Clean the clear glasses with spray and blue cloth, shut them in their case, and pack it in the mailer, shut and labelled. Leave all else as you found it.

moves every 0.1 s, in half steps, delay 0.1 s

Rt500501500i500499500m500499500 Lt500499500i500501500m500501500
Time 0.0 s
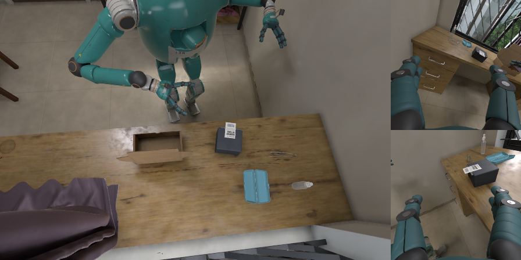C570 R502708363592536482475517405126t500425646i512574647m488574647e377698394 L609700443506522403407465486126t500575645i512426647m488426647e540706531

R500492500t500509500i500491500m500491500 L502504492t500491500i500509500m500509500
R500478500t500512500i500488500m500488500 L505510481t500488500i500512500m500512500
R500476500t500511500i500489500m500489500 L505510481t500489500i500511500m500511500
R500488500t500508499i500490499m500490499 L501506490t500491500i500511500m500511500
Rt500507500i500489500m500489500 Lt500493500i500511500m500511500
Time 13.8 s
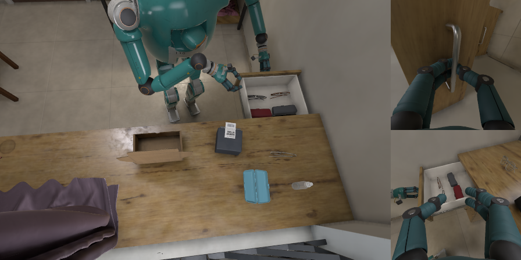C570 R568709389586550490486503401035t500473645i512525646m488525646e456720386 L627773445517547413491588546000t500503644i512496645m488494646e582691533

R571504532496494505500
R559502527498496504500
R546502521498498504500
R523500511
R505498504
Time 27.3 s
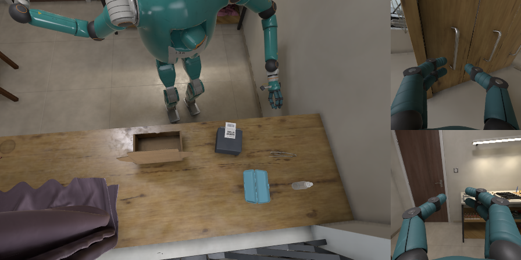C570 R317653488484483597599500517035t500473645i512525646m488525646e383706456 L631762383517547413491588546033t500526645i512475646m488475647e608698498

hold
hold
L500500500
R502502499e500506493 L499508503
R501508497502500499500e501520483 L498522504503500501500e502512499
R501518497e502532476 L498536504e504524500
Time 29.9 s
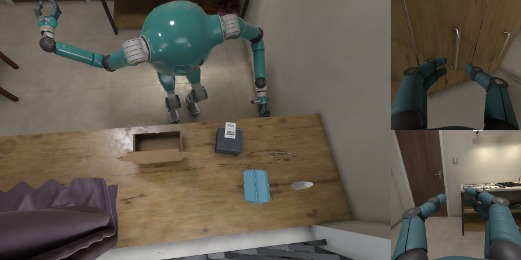C570 R317698488484482597599500517035t500473645i512525646m488525646e386754440 L631809383517547414491588546033t500526645i512475646m488475647e607745498

R498512501e496514490 Le501512502
hold
hold
hold
hold
R492502467499486498500 L504512479
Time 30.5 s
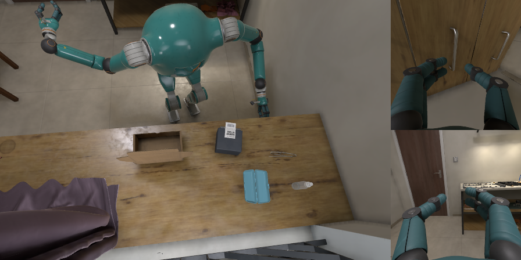C570 R317700488484483597599500517035t500473645i512525646m488525646e386756439 L631809383517547414491588546033t500526645i512475646m488475647e607746498

R482504436498472497500 L508524455
R477502420498466497500 L512532443
R476502419498464497500 L512532443
R476504419498464497500 L510528452499500498500
R474504420498466497500 L508524460
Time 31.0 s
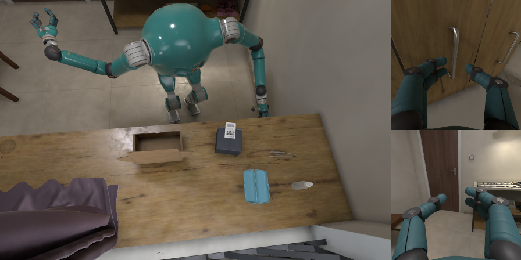C570 R311701469457485589590497543035t500473645i512525646m488525646e389761432 L634816370517547413491588546033t500526645i512475646m488475647e609753484

R474502420498464497500e507510484 L506518468
R474502420497464495500e506508487 L505514474t500496500i500504500m500505500
R475502421497464495500e506506487 L503508486i500505500
R474502420498464497500e504506488 Lt500495500m500506500
R474504420498464497500e503504489 Lt500495500i500505500m500506500
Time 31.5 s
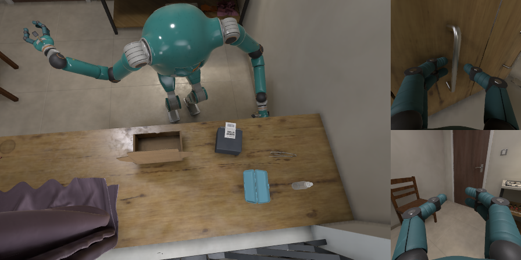C570 R304702446429490570571496571035t500473645i512525646m488525646e391763427 L635820363517547413492588546026t500522645i512479646m488479647e609755478

R474504420498464497500e499502491 Lt500496500i500505500m500506500
R474504420497464495500e499500494 Lt500496500i500505500m500506500
R474502422497464495500e495498496 Lt500496500i500505500m500506500
R473502421498464497500e493496497 Lt500496500i500505500m500506500
R473504421496464498500e493494500 L500502500t500496500i500505500m500506500
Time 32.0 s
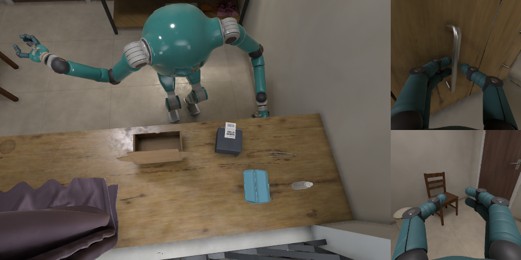C570 R296703423409495542542495590035t500473645i512525646m488525646e390763425 L635820364517547413492588546013t500516645i512485647m488487647e609755478

R474504422495464496500 Lt500496500i500505500m500506500
R474502422497462495500 L499500503t500496500i500505500m500506499
R474502422498464497500 L497500518t500496500i500505500m500501499
R474502422498464497500 L497502537t500496500i500505500
R475504421498464497500e483482515 L496504559t500496500i500501499
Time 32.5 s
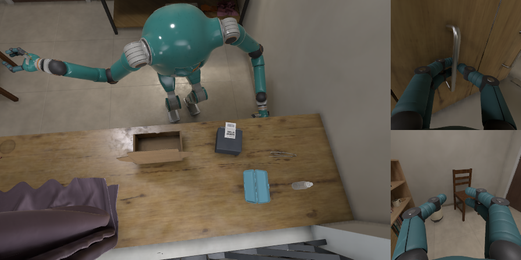C570 R289704400400499509509497600035t500473645i512525646m488525646e386760425 L635819365517546413492589545006t500511645i512488648m488487649e609755480

R480502425498464497500 L493506577t500496500
R491502431498462497500 L491512585t500498499i500513495m500510496
R502500431498462497500 L492502571t500496498i500511497m500507498
R514502438500464496500 L492500568t500496498i500509498m500506498
R526502442501464497500 L492500568t500496497i500506498m500505498
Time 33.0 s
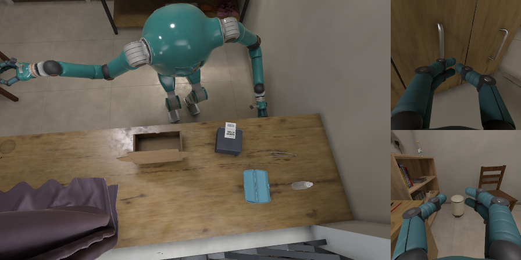C570 R287705379403503475475499597035t500473645i512525646m488525646e383755430 L633820384517547413491588546000t500506644i512495646m488493646e604751496

R539502448502464499500e499486545 L492502568t500495498i500505498m500504499
R551502453502462499500 L493502570t500501500i500501500m500500501
R561502458503462498500 L493500570t500501501m500499501
R569502460503464498500 L492500568
R574500460503464498500 L492502568t500499500
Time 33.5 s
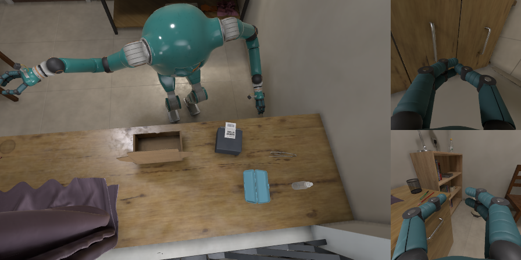C570 R300705365418506443443498582035t500473645i512525646m488525646e384752443 L631820404517547413491588546000t500506644i512496646m488495646e599745509

R574502460503464498500 L493500570t500490495i500508496m500507496
R572502461502462499500 L493500570t500488494i500510496m500509496
R572502461502462499500 L492500568t500491496i500508497m500507497
R572502461504464500500 L492502568t500499500i500502499m500501500e477480531
R573502458504464500500 L494502567t500501501i500501500m500499501e476480529
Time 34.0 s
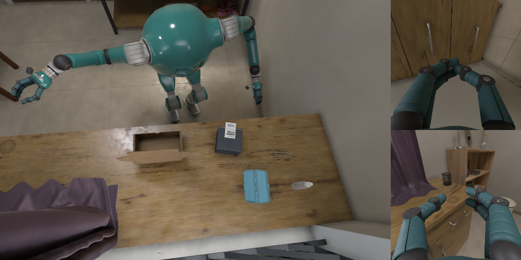C570 R322706354442508419419497558035t500473645i512525646m488525646e385746453 L629820423518547413491588546000t500504644i512498646m488497645e593738520

R573500458503462498500 L494502567e479480527
R572502461503462498500 L493500561e484480524
R572502461502464499500 L495500550t500499500e487484517
R573500458502464499500 L497500537e488490512
R573502458503464498500 L498500520e494496506
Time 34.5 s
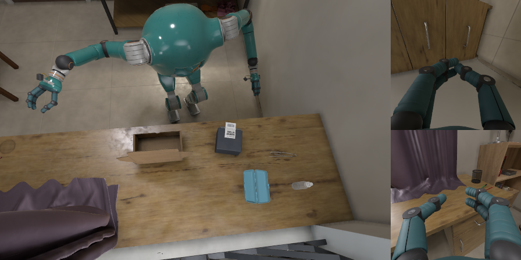C570 R343707342473511404404497527035t500473645i512525646m488525646e382739457 L627820439518546413491589546000t500506645i512497646m488495646e588733525

R573502458504464500500 Lt500498499m500501499e499496503
R573502458503462501500 Lm500501500
R573502458502462499500
R573502458503464498500 Lm500501500
R572502456503464498500
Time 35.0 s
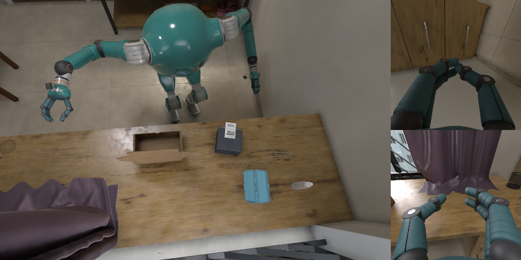C570 R364707331508514401400498492035t500473645i512525646m488525646e375736450 L627820441518546413491589546000t500505645i512497646m488495646e588733526

R570502457503464498500
R571502459503464498500
R568502461502466499500
R560502464503470501500
R534500479503484501500
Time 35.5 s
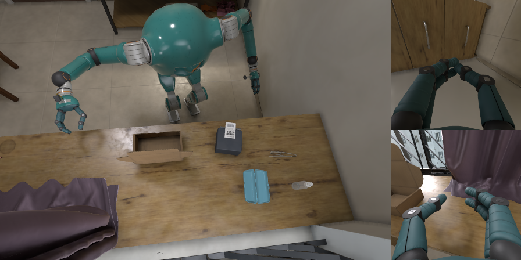C570 R384708319540517410408499460035t500473645i512525646m488525646e370736435 L627820441518546413491589546000t500505645i512497646m488495646e588733526

R510500494
hold
R500500500
L501500495i500501499
L503498463t500504500i500496500m500496500
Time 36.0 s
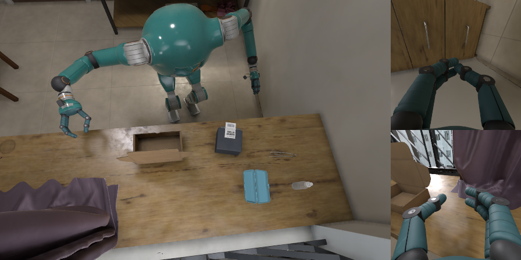C570 R387708318543518412410500456035t500473645i512525646m488525646e369736434 L627820440518546413491589546000t500505645i512497646m488495646e588733525

L505492427t500512501i500487501m500488501
L508490406t500518501i500482500m500485500
L509488396i500483500m500485500
L508488394t500510500m500490500
L508488394t500504500i500495500
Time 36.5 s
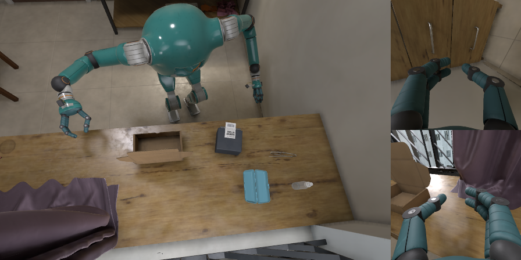C570 R387708318543518412410500456035t500473645i512525646m488525646e369736434 L629818415517546413491589546026t500522646i512479646m488480646e595740516

L510488393
L508488394
L509488396
L509490396
L511498399
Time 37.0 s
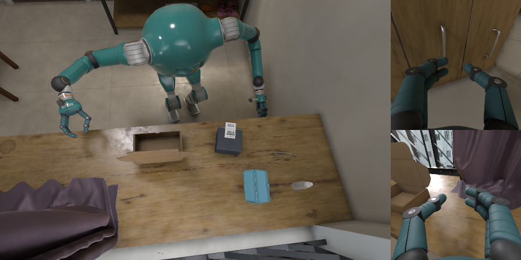C570 R387708318543518412410500456035t500473645i512525646m488525646e369736434 L632815386517546413491589546029t500524646i512477646m488478646e605748498

L514508407
L511518423
L511522437
L509522453
L507518465
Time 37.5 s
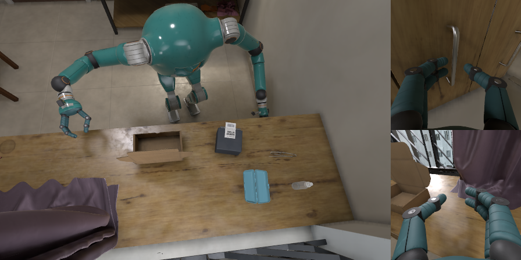C570 R387708318543518412410500456035t500473645i512525646m488525646e369736434 L635819365517546413492589546029t500524646i512477646m488478646e609755479

L504510484
hold
L500500500
Lt500496500i500504500m500504500
Lt500495500i500505500m500505500
Lt500495500
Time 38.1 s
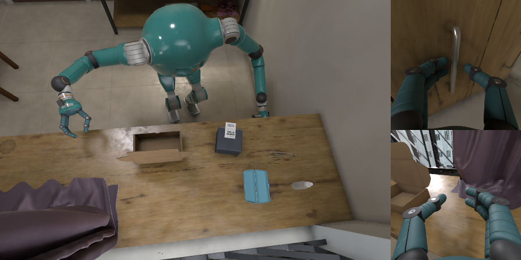C570 R387708318543518412410500456035t500473645i512525646m488525646e369736434 L635820363517547413492588546024t500521646i512480646m488480647e609756477

Lt500495500i500505500m500505500
Lt500495500i500505500m500505500
Lt500495500i500505500m500505500
Lt500495500i500505500m500505500
Lt500495500i500505500m500505500
